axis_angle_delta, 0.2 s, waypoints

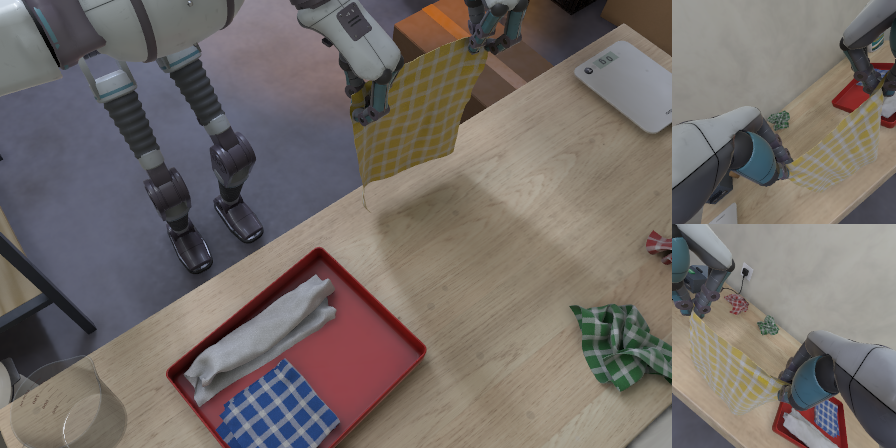R 626 130 1154, 0 0 -100, 98 18 0, 0, tips 18 51 153, 30 61 154, 5 64 155. L 632 347 1156, 0 0 -100, -99 16 0, 0, tips 16 -50 153, 30 -59 154, 5 -65 154. Base. Camera 1067 -233 1790, -41 29 -87, 58 81 0

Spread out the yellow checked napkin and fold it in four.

right position: 0.0 0.0 0.0; thumb: 0.7 3.4 -1.6; index: -0.2 -2.3 -1.1; middle: 0.2 -1.2 -0.6
left position: 0.0 0.0 0.0; thumb: 1.0 -3.6 -1.6; index: -0.2 2.2 -1.0; middle: 0.2 1.3 -0.6
base: 0.0 0.0 0.0
